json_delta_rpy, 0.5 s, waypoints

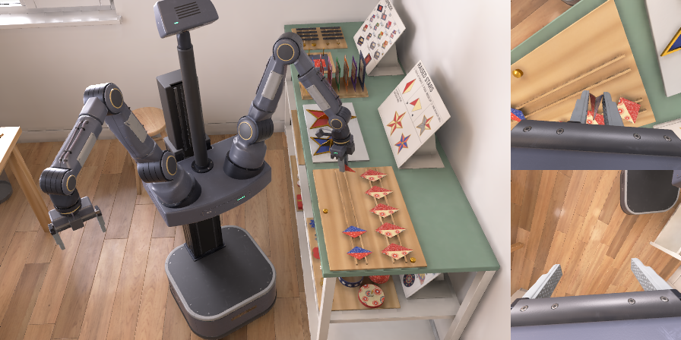R 284 -515 292, 0 0 -100, 0 100 0, 110. L 303 452 98, 15 8 -99, -46 89 0, 21. Base. Camera 1306 -501 1355, -64 36 -68, 51 86 -3

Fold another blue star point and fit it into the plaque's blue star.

{"right": {"position": {"x": -0.1, "y": 0.0, "z": 0.0}}, "left": {"position": {"x": -127.5, "y": 74.6, "z": -5.5}, "rotation": {"roll": -7.3, "pitch": 13.7, "yaw": -31.0}, "grip": 0.13}}
